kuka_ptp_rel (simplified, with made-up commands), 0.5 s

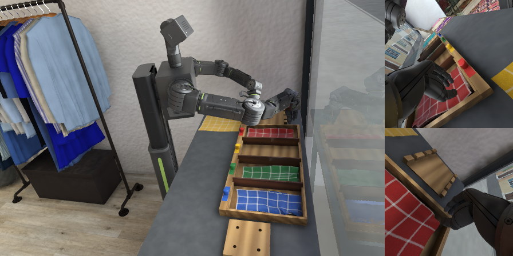R joints 71 10 -81 56 86 -54 -37, 608 36 76, 6 -10 -99, 25 96 -8, 15, tips 13 26 104, 17 52 106, 3 54 106, -11 53 102, -23 55 92. L joints 63 48 -84 105 104 -55 -60, 412 88 74, -2 -7 -100, 25 97 -8, 14, tips 13 -26 104, 18 -53 105, 4 -52 105, -11 -53 102, -23 -55 91. Torso joints 740. Base. Camera 214 -1260 844, -9 87 -49, 99 2 -15

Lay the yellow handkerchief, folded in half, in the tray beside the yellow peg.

R: PTP_REL {A1 -1.05, A2 5.07, A3 2.38, A4 7.25, A5 2.45, A6 -1.00, A7 1.65}
R: GRIP(14.3)
L: PTP_REL {A1 3.31, A2 -2.99, A3 -0.53, A4 1.05, A5 -3.15, A6 -2.31, A7 7.01}
L: GRIP(14.8)
